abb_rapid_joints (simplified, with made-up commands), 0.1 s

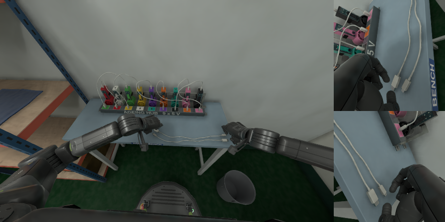R joints 72 77 -100 128 26 -50 47, 395 -315 33, 12 -26 -96, 91 41 0, 12, tips 18 28 107, 18 66 108, 6 43 74, -10 40 66, -21 39 60. L joints 39 42 -58 122 33 -67 5, 415 100 32, 24 16 -96, -56 83 0, 8, tips 18 -30 106, 18 -64 108, 6 -43 74, -10 -40 66, -21 -39 60. Torso joints 292. Base. Camera 90 3 580, 65 4 -76, 5 -100 0
T_ROB_R: MoveAbsJ [72.0,77.3,-100.1,127.7,25.8,-50.2,47.0], v10, fine, tool0;
T_ROB_R: g_MoveTo 11.6;
T_ROB_R: Set_thumb [17.6,27.9,106.7];
T_ROB_R: Set_index [17.9,65.5,107.7];
T_ROB_R: Set_middle [6.3,43.4,74.2];
T_ROB_R: Set_ring [-9.6,40.0,65.8];
T_ROB_R: Set_little [-21.2,39.1,59.9];
T_ROB_L: MoveAbsJ [38.5,41.6,-57.5,122.5,32.7,-67.5,5.4], v10, fine, tool0;
T_ROB_L: g_MoveTo 8.2;
T_ROB_L: Set_thumb [17.5,-30.3,106.1];
T_ROB_L: Set_index [17.9,-63.7,107.9];
T_ROB_L: Set_middle [6.0,-43.3,74.1];
T_ROB_L: Set_ring [-10.0,-40.2,65.9];
T_ROB_L: Set_little [-21.3,-39.2,59.7];
Set_torso [292.3];
Set_base [0.0,0.0,0.0];

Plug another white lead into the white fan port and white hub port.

T_ROB_R: MoveAbsJ [70.8,77.4,-98.7,127.7,25.9,-50.4,46.7], v60, fine, tool0;
T_ROB_R: g_MoveTo 11.9;
T_ROB_R: Set_thumb [17.5,28.1,106.7];
T_ROB_R: Set_index [17.9,65.4,107.7];
T_ROB_R: Set_middle [6.3,43.4,74.3];
T_ROB_R: Set_ring [-9.6,39.9,65.8];
T_ROB_R: Set_little [-21.0,39.1,60.1];
T_ROB_L: Set_thumb [17.2,-30.3,106.2];
T_ROB_L: Set_index [17.4,-63.5,107.3];
T_ROB_L: Set_middle [5.9,-43.2,73.5];
T_ROB_L: Set_little [-21.5,-39.2,59.7];
Set_base [0.0,0.1,0.0];
